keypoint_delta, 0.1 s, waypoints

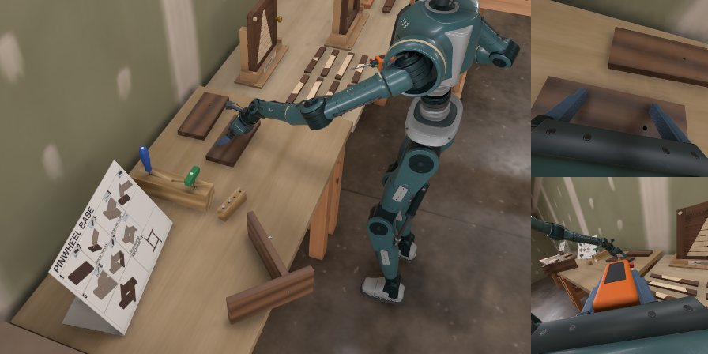R 449 1263 1887, -94 1 -35, -35 0 94, 42. L -170 1402 1634, -62 75 25, 38 0 93, 110. Base. Camera 2240, -1 71 71, 100 2 0

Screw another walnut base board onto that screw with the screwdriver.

R499499499496501510503501491 L576512460509506502506508493 B499500500
